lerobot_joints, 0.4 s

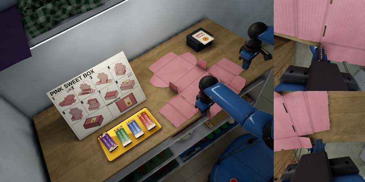R joints -7 -13 105 0 -92 10, 349 -185 77, 0 0 -100, -6 -100 0, 0. L joints -15 -10 91 0 -82 11, 355 140 21, 0 0 -100, -8 -100 0, 7. Torso joints 845. Base. Camera 82 612 927, 55 -30 -78, -66 -72 -19
{"right_j1.pos": -6.6, "right_j2.pos": -13.4, "right_j3.pos": 105.2, "right_j4.pos": -0.1, "right_j5.pos": -91.7, "right_j6.pos": 10.0, "right_grip.pos": 0, "left_j1.pos": -15.4, "left_j2.pos": -9.6, "left_j3.pos": 91.5, "left_j4.pos": -0.2, "left_j5.pos": -82.1, "left_j6.pos": 11.1, "left_grip.pos": 7, "t1.pos": 845.0, "forward.pos": 0.0, "left.pos": 0.0, "turn_left.pos": 0.0}

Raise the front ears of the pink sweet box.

{"right_j1.pos": -6.6, "right_j2.pos": -13.4, "right_j3.pos": 105.3, "right_j4.pos": 0.0, "right_j5.pos": -91.8, "right_j6.pos": 10.0, "right_grip.pos": 0, "left_j1.pos": -18.1, "left_j2.pos": -8.0, "left_j3.pos": 89.8, "left_j4.pos": -0.2, "left_j5.pos": -81.9, "left_j6.pos": 14.9, "left_grip.pos": 0, "t1.pos": 844.9, "forward.pos": -0.2, "left.pos": 0.0, "turn_left.pos": 0.0}
